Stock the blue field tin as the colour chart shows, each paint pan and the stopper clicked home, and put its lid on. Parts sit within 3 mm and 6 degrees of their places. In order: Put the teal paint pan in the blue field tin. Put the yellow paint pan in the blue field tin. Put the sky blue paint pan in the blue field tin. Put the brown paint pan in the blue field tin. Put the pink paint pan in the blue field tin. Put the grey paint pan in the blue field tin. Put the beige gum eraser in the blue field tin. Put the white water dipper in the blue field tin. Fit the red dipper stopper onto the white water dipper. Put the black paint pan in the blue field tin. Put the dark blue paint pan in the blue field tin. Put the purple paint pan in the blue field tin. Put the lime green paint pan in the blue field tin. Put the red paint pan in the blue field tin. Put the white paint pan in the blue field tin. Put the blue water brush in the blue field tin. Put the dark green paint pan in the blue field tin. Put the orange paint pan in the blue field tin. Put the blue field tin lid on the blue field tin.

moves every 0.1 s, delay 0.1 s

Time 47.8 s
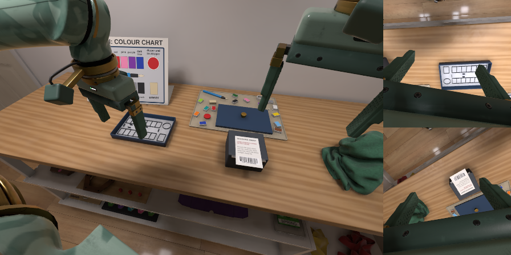C544 R545540295500600499412501547110e596493244 L461565315500600500412500547110e390519304 E528545

hold
E492499
E471497
E440494
E407491
E378488
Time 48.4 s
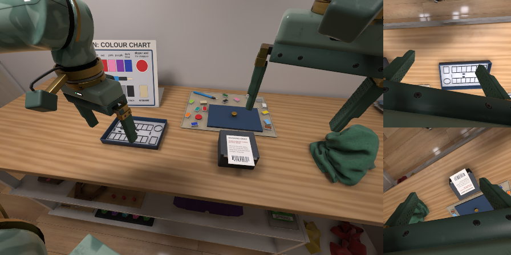C543 R534541300501600499406501534110e593493258 L448566308500600500406500533110e380520286 E519544

E358487
E348486
E348486
E360486
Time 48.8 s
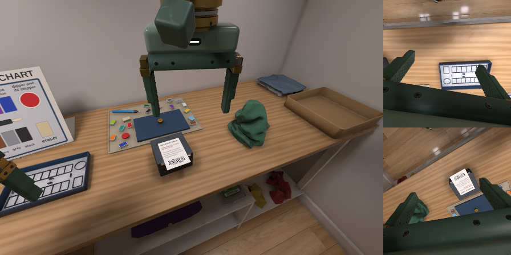C540 R489542305501600500403501475110e561494304 L413567263500600500403500474110e369521207 E485541

E382488
E413491
E448495
hold
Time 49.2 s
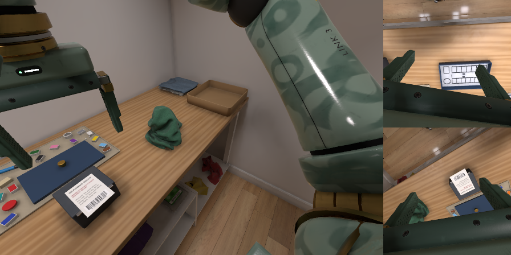C537 R454543289501600500427501432110e518495322 L407568217500600500427500431110e395522146 E457538

hold
hold
hold
hold
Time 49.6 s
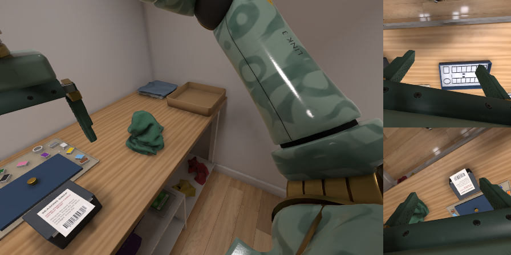C537 R450543286501600500431501428110e513495323 L408568211500600500431500428110e399522140 E454537

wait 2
R500504500e499505502 L500504500e497508501
R499512501e497513504 L500512501e494520503
R499520502e495521507 L499520501e492531504
R499525501e494525509 L499525501499500499500e492534504
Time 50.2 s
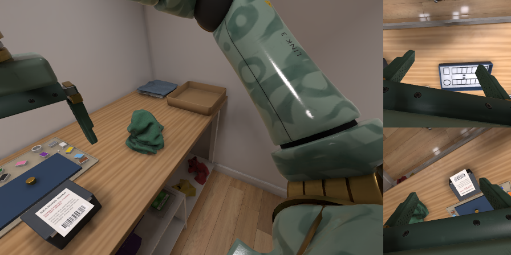C537 R451544286501600500431501428110e513496323 L409569210500600500431500428110e399526140 E454537

R500525500499500499500e494525509 L500525500e493533503
R501522500e495523507 L501522500e494531503
R501521500500500500500e495522507 L501520500e494530503
R500521500e495522507 L501521500e494530503
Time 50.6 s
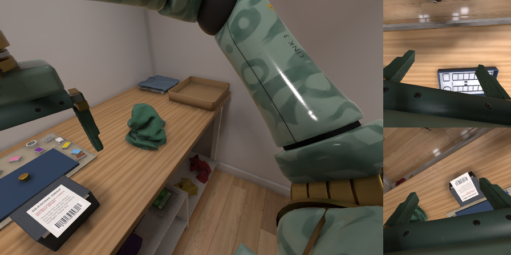C537 R455545282502600499431501428110e514497323 L412570207501600499431500427110e399530138 E454537

R500521499e494523507 L501521500e494530503
R501521499e494524508 L500521500e495530502
R502521499e494524508 L500522500e496526502
R502517499e494522507 L499520501499500499500e495523503
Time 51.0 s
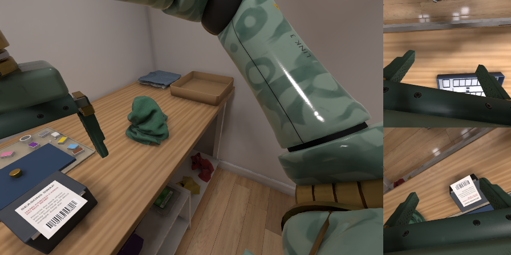C537 R459544278501600500431501428110e515497323 L416569203501600499431500428110e401532135 E454537

R502509499501500501500e496515504 L499513501e495517504
R502502498
R502499498
L501500500
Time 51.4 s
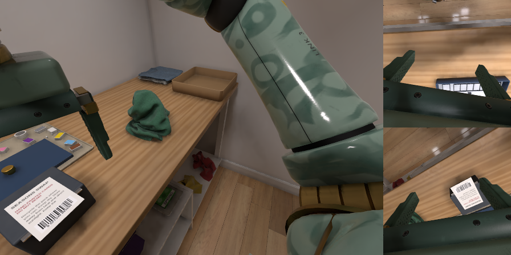C537 R461541276500600501431501428110e516496322 L418568202502600499431500427110e402531134 E454538

hold
hold
B500500501
B500499506
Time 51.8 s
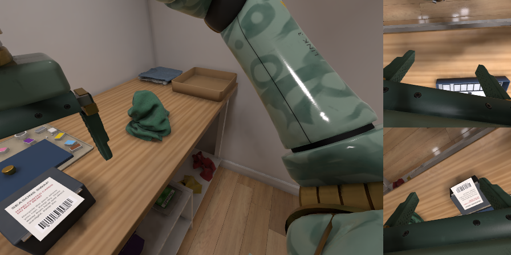C537 R461542276501600500431501428110e516496322 L418568202502600499431500427110e402531134 E454537

B501497514
B502496522
B503494531
L500500499 B503493540
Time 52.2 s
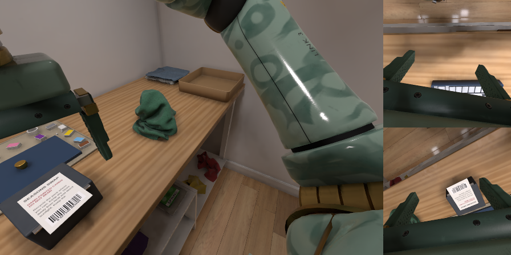C537 R461542276501600500431501428110e516496322 L418568202502600499431500427110e402531134 E454537

B504491548
B504490554
B505489561
B505488567
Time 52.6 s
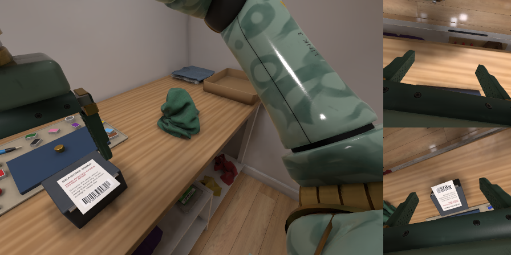C537 R461542276501600500431501428110e516496322 L418568202502600499431500427110e402531134 E454537

B506487572
B506486575
B507485579
B507485581
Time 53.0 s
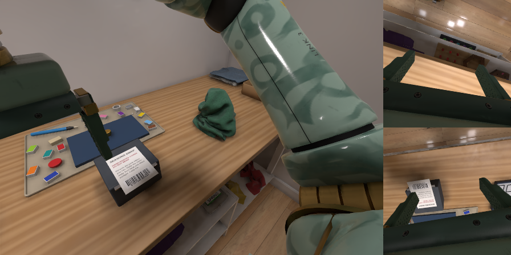C537 R461542276501600500431501428110e516496322 L418568202502600499431500427110e402531134 E454537

B507485583
B507485583
B507485582
B507486580
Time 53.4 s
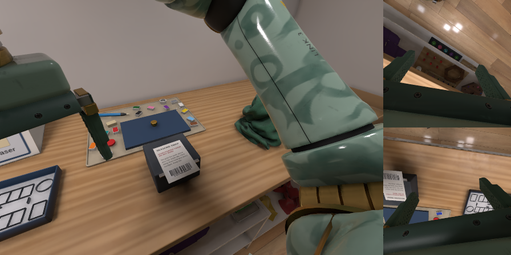C537 R461542276501600500431501428110e516496322 L418568202502600499431500427110e402531134 E454537

B506486579
B506486574
B506487569
B505488564
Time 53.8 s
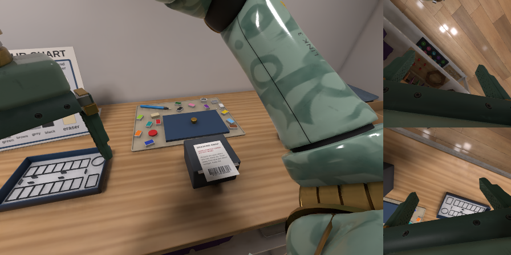C537 R461542276501600500431501428110e516496322 L418568202502600499431500427110e402532134 E454537

B504490558
B504491552
B504492544
B503493536
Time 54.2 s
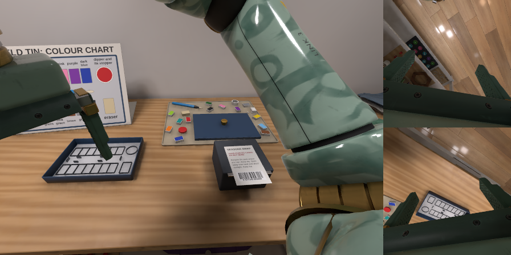C537 R461542276501600500431501428110e516496322 L418568202502600499431500427110e402532134 E454537

B502494528
B501496519
B501498510
hold
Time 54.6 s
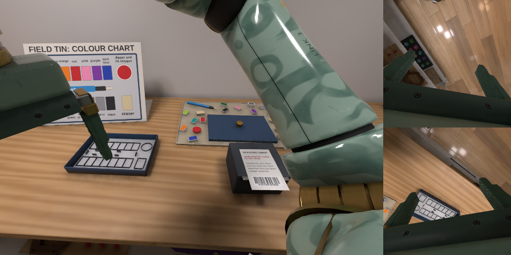C537 R461542276501600500431501428110e516496322 L418568202502600499431500427110e402531134 E454537

hold
hold
hold
hold
R504498508500503500500
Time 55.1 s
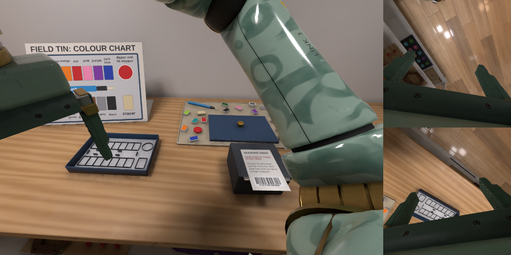C537 R461542276501600500431501428110e516496322 L418568202502600499431500427110e402531134 E454537

R509497517500507500500
R516495528500512500500
R520494536500516500500
R522494541500518500500
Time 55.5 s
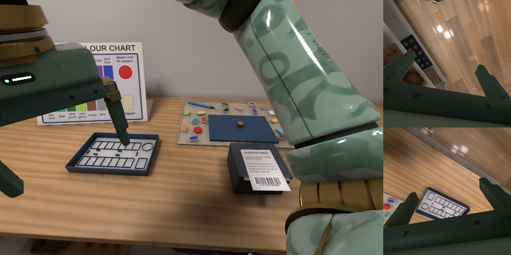C537 R467540287500600500420500440110e526497328 L418568202502600499431500427110e402531134 E454537

R522493543500519500500
R523493544500519500500
R523493544501519500500
R523494544501519500500
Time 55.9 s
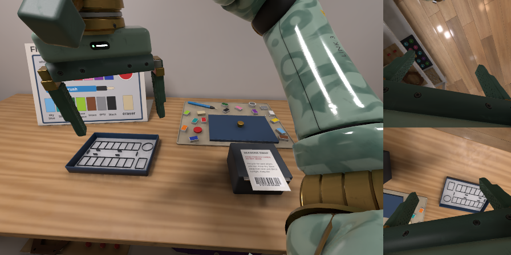C537 R476538306500600500406500465110e542499333 L418568202502600499431500427110e402532134 E454537

R523494544500519499500
R523493544500519499500
R522493544501519500500
R522494544501519500500
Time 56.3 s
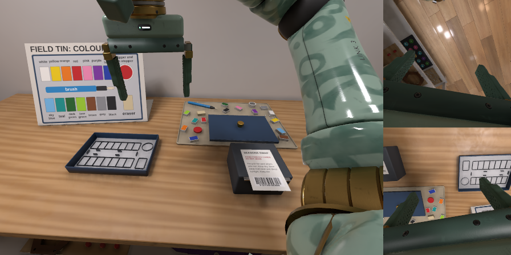C537 R486535325500600499400500493110e555502334 L418568202502600499431500427110e402531134 E454537

R523495544501519500500
R523495545500519500500
R523495544500518499500
R522496543501518499500
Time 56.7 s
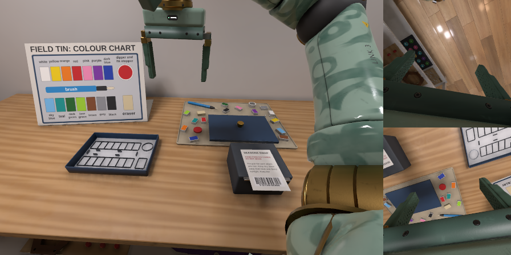C537 R496533344500600499402500520110e563503334 L418568202502600499431500427110e402531134 E454537

R520498540501517500500
R515501531501514500500
R510502520501509500500
R505501510501504499500
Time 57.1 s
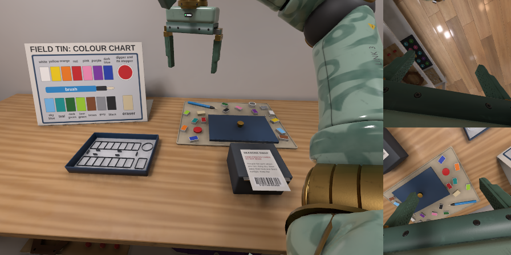C537 R503534358499600499408500540110e566505334 L418568202502600499431500427110e402531134 E454537

hold
hold
hold
hold
hold
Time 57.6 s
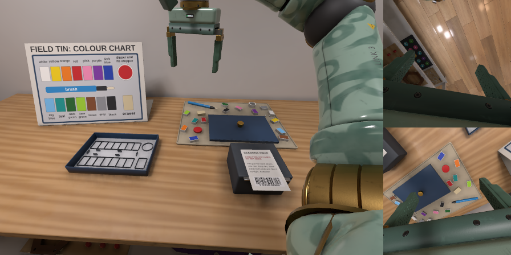C537 R503534359500600500409501541110e566504334 L418568202502600499431500427110e402531134 E454537

hold
R501499499
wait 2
R500499500
R500501500500501501460
R501508503500501501460
R502517507500500500460
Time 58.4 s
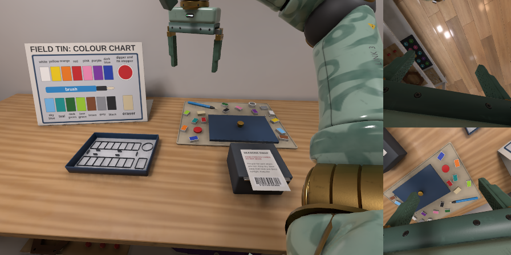C537 R503534359500600500409500541077e567506334 L418568202502600499431500427110e402531134 E454537

R502531511500500500460
R502541515500500500471
R502547517500501500500
R502548518
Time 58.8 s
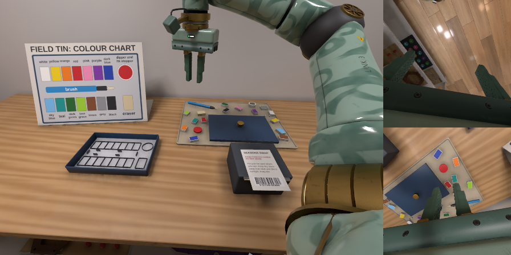C537 R504549364500600499409500541023e569514337 L418568202502600499431500427110e402531134 E454537

R503549518
R503549517
R503547517
R502543515501501501500
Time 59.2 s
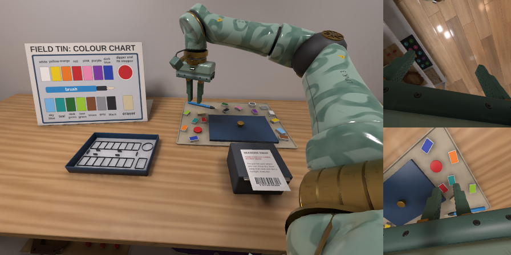C537 R505573373500600499409501542023e570524340 L418568202502600499431500427110e402531134 E454537

R501533511
R501522507
R501511503
hold
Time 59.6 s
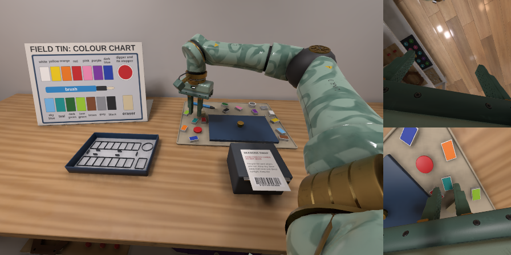C537 R505584376500600500410500543023e570528341 L418568202502600499431500427110e402531134 E454537

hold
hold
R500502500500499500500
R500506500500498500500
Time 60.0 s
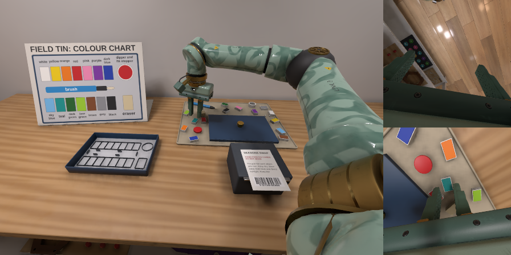C537 R505584376500600500409500542023e570529341 L418568202502600499431500427110e402531134 E454537

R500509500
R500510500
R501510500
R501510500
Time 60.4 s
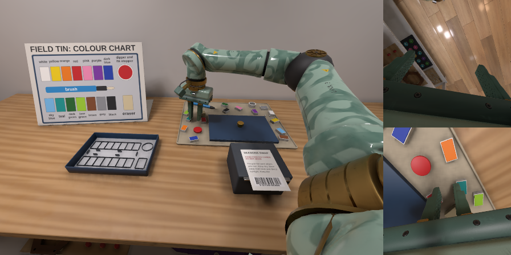C537 R506589376500600500409500541023e570530342 L418568202502600499431500427110e402531134 E454537

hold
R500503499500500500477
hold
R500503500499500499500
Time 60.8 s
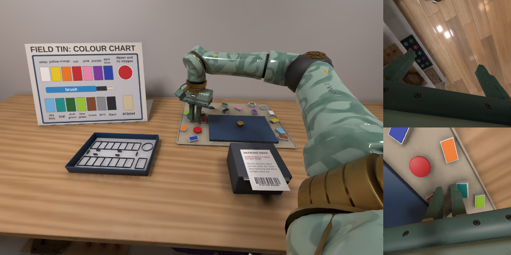C537 R506590376500600500409500541000e570531341 L418568202502600498431500427110e402531134 E454537

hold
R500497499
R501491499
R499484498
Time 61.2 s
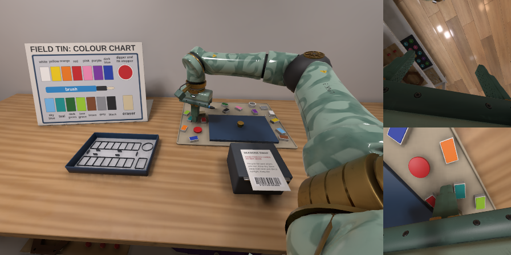C537 R505589376500600500409500541000e569530341 L418568202502600499431500427110e402531134 E454537

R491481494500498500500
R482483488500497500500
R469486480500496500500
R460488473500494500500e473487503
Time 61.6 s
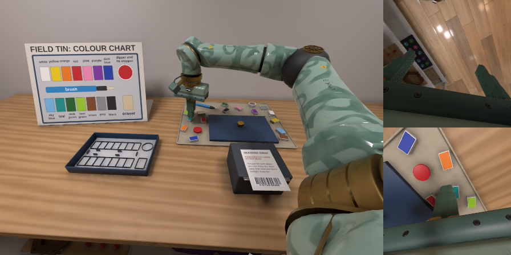C537 R498582371500600500407500537000e564527342 L418568202502600498431500427110e402531134 E454537

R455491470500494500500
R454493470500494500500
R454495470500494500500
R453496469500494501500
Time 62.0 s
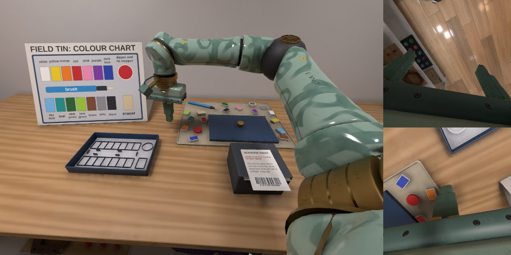C537 R478579359501600500404501529000e549522343 L418568202502600498431500427110e402531134 E454537

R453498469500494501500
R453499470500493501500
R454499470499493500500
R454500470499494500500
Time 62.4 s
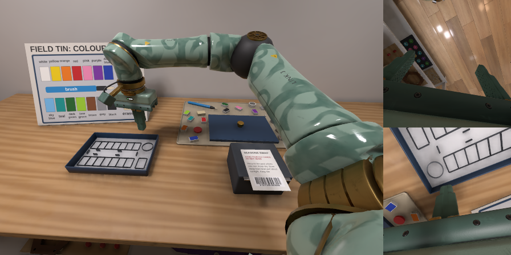C537 R457578345501600500402501519000e530521340 L418568202502600498431500427110e402531134 E454537

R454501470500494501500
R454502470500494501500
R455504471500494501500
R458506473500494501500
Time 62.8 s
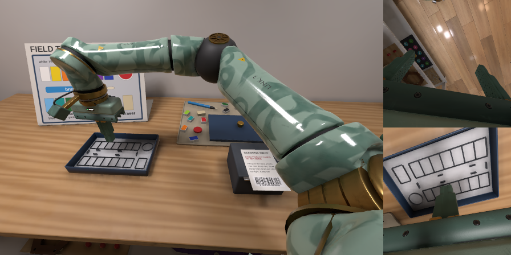C537 R438579333501600499401501510000e510522332 L418568202502600498431500427110e402531134 E454537

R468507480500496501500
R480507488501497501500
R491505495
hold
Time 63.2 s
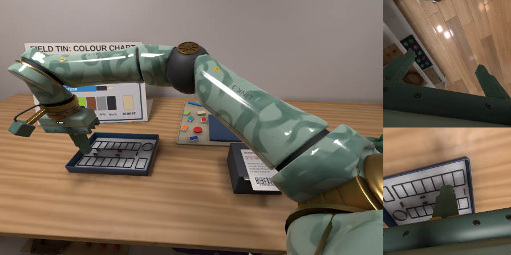C537 R428582326500600500400500505000e500524326 L418568202502600499431500427110e402531134 E454537

hold
hold
hold
R509499506500501500526
R518498513500503500500
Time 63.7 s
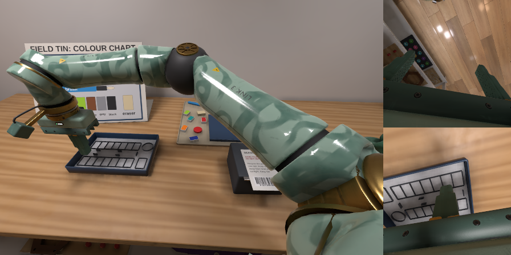C537 R430582328500600500400500507026e502524328 L418568202502600499431500427110e402531134 E454537

R530498521500504500500
R538498527500505500500
R543498531500506500500
R545498532500507499500
